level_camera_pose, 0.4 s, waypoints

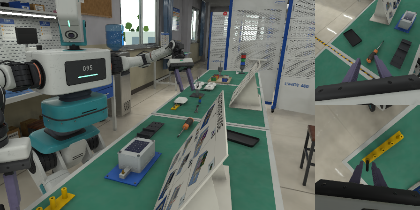R -306 359 376, 0 100 0, 93 0 37, 30. L 151 255 1129, 21 77 -61, -95 0 -32, 50. Base. Camera 427, 0 29 96, 100 -1 0
R424590344500600500593500537030 L538564532521577439405500468050 B500500500

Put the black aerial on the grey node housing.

R423595344500600500593500537030
